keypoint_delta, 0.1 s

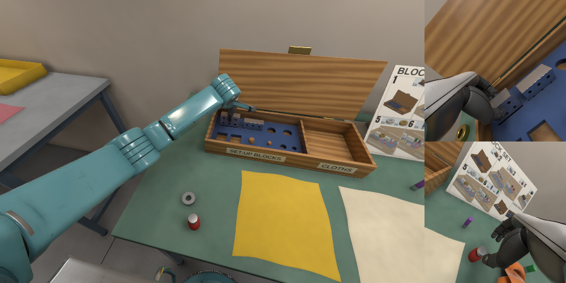R 666 396 145, 5 100 7, 60 -9 79, 42, tips 15 19 125, 21 75 126, 4 75 125. L 74 428 523, 2 100 10, -20 10 -97, 20, tips 15 -29 124, 21 -64 125, 4 -65 125. Base. Head 12 48. Camera 496, 0 74 67, 100 0 0

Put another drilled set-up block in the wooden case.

R500500499497500497503499504t500500500i500500500m500500500 L500503499503499515497501485t503476491i499517494m500507497
